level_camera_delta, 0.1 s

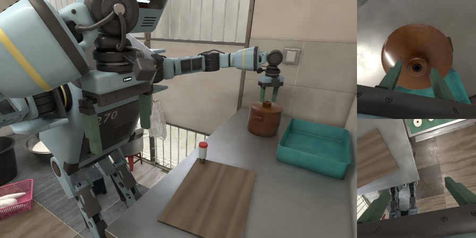R -102 194 378, 0 100 0, -58 0 -82, 110. L 458 359 1090, 0 100 0, 97 0 23, 57. Base. Camera 540, 0 40 92, 100 -1 0

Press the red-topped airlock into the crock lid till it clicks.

R500500500 L479477482500512500503 B500500500
